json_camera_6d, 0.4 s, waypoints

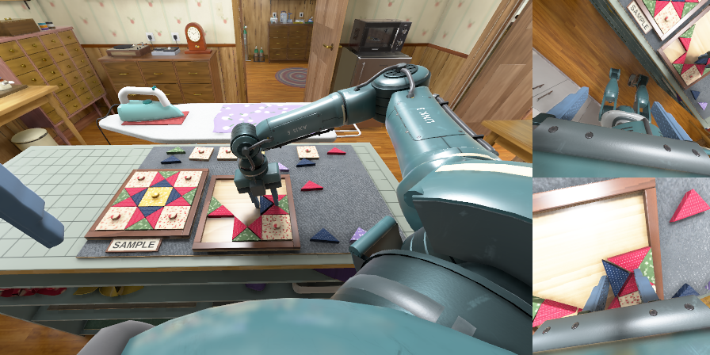R 1 70 561, 22 71 67, 98 -17 -14, 44. L -224 65 132, 0 73 68, 82 -39 42, 110. Base. Head -35 43. Camera 469, 0 -73 -68
{"right": {"position": [0.001, 0.070, 0.561], "rotation": [-0.012, -0.683, 0.731, 0.976, -0.167, -0.141], "gripper": 0.044}, "left": {"position": [-0.224, 0.065, 0.132], "rotation": [-0.578, -0.557, 0.597, 0.816, -0.395, 0.421], "gripper": 0.110}, "base": [0.000, 0.000, 0.000], "head": [-0.614, 0.750]}

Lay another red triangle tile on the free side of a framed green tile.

{"right": {"position": [0.008, 0.070, 0.561], "rotation": [-0.012, -0.683, 0.730, 0.976, -0.168, -0.141], "gripper": 0.044}, "left": {"position": [-0.224, 0.065, 0.132], "rotation": [-0.578, -0.557, 0.597, 0.816, -0.395, 0.421], "gripper": 0.110}, "base": [0.000, 0.000, 0.000], "head": [-0.612, 0.750]}
